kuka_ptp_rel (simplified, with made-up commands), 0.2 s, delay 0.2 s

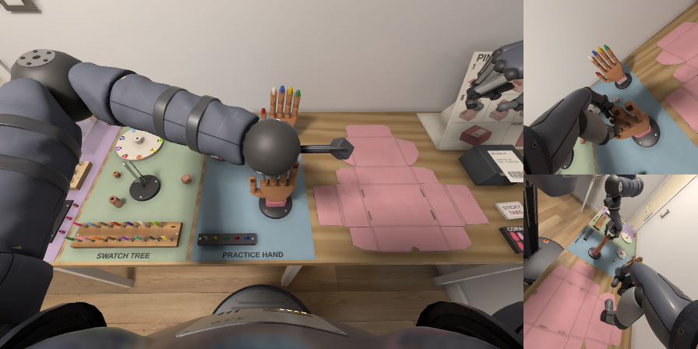R joints 118 78 -102 87 131 -95 -69, 440 -410 323, 0 0 -100, 8 100 0, 14, tips 17 26 106, 17 67 108, 6 43 74, -10 40 66, -21 39 60. L joints 92 14 -94 125 54 -99 110, 413 -29 186, 2 -1 -100, -100 -1 -2, 19, tips 15 -30 124, 24 -64 126, 7 -64 125, -10 -41 59, -22 -40 53. Torso joints 693. Base. Head 0 56. Camera 121 0 590, 56 0 -83, 0 -100 0

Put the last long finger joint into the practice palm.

R: GRIP(14.1)
L: PTP_REL {A1 0.67, A2 0.04, A3 1.08, A4 0.06, A5 1.16, A6 -0.52, A7 -0.40}
L: GRIP(22.1)
L: SET_ring({ring_x 0.0, ring_y 0.0, ring_z 1.1})
L: SET_little({little_x -0.3, little_y 0.1, little_z 1.1})
